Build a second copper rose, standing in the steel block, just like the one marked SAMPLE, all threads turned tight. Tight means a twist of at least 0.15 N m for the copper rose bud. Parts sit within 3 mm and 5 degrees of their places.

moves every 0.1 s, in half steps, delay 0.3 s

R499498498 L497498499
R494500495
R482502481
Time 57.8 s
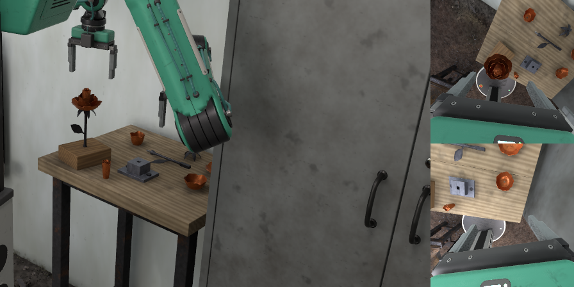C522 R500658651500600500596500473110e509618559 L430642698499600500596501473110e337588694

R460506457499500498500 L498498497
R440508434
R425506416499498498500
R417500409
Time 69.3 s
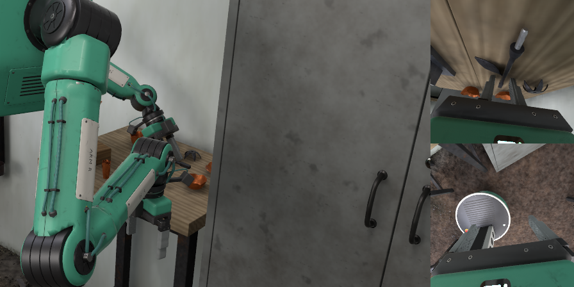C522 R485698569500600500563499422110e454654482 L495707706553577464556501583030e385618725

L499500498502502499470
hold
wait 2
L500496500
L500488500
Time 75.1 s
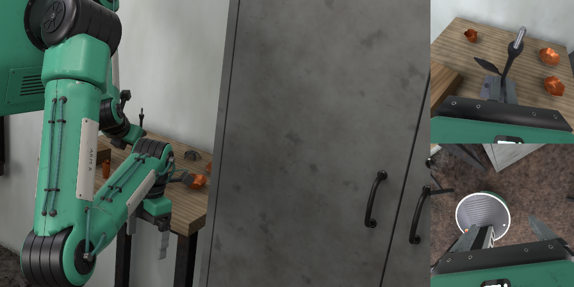C522 R485698569500600500563499422110e454653482 L468687683537565567588500452008e429594716

L497508499
L498510501
L498510501
L497510499
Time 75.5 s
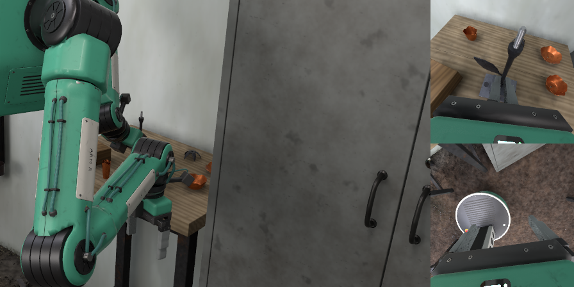C522 R485698569500600500563499422110e454653482 L468690683537565567587500452008e429595716

L497508499
L497510499
L498506501
hold
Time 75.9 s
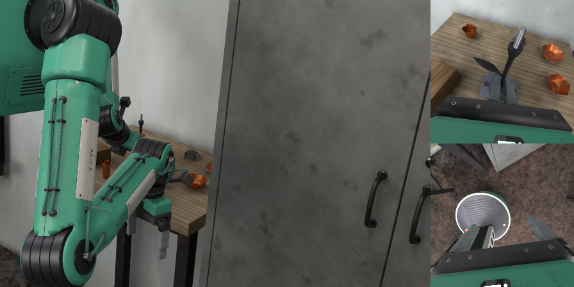C522 R485698569500600500563499422110e454653482 L468692683537565566587500452008e429597715

L497498499
hold
hold
hold
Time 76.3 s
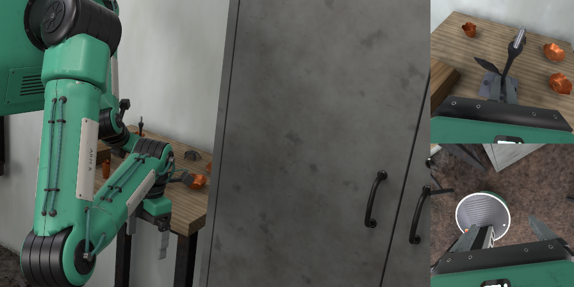C522 R485698569500600500563499422110e454653482 L468694683537565567587500452008e430598715

hold
hold
L500498500500500500522
hold
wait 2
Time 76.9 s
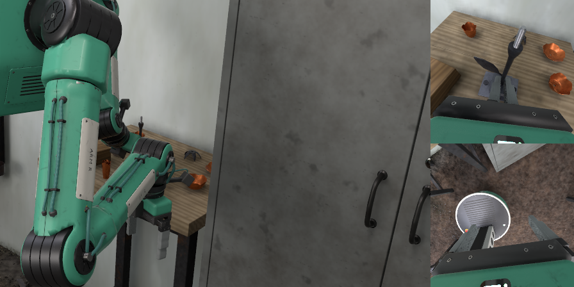C522 R485698569500600500563499422110e454653482 L468694683537565567587500452008e429598715

L496496498
L493492493
L489482484
L482468466
L488458455
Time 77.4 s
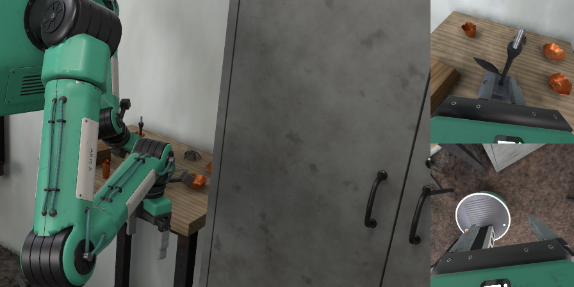C522 R485698569500600500563499422110e454653482 L468693683537565567587500452030e430598715

L510456452
L544464462
L578476483
L598490505500500500496
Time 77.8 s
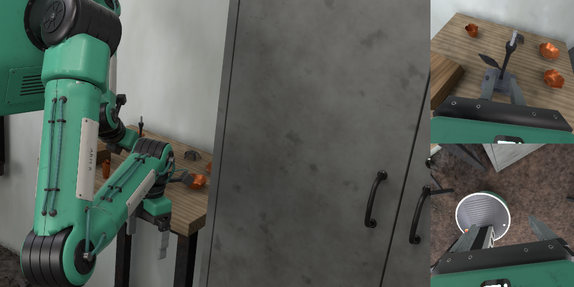C522 R485698569500600500563499422110e454653482 L466688677537565566587500451030e431597714

L605500529
L599508551497500499500
L584514568491496501500
L570518580486494505500
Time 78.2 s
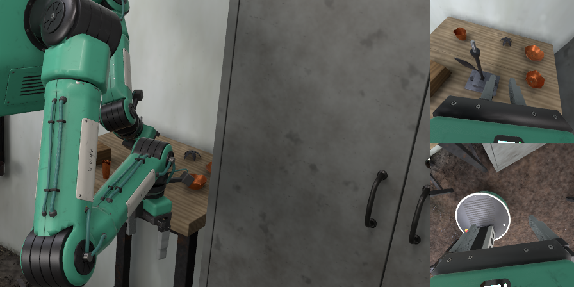C522 R485698569500600500563499422110e454653482 L480683672537565567588500452026e438594709

L558522591478490508500
L544526596472488509500
L531528600471486510500
L520528603472486512500
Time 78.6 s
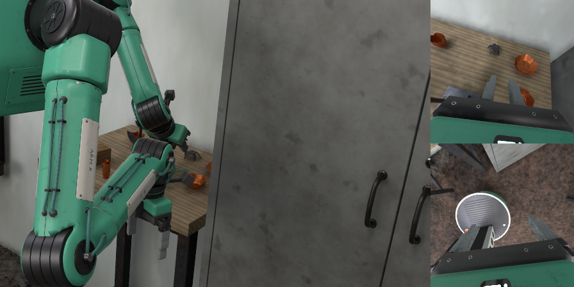C522 R485698569500600500563500422110e454653482 L499686685533569564589500454026e438591710

L510530605472486512500
L502530598475486510500
L499528586482490505500
L496526564488494504500
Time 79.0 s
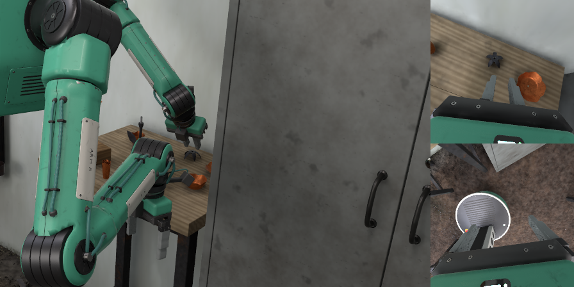C522 R485698569500600500563499422110e454653482 L506691703523581554593499462026e431590715

L496522537
L499514516
L498506501500500500500
L497500499
